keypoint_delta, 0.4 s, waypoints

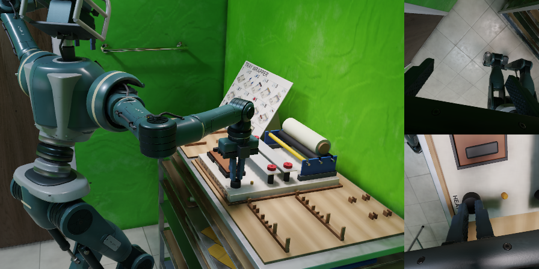R 118 565 1079, 0 100 0, 93 0 36, 12. L -507 312 1796, 0 100 0, 75 0 -66, 110. Base. Camera 640, 1 37 93, 100 -3 0

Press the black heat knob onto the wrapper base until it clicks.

R500507500 L500500500 B500500500
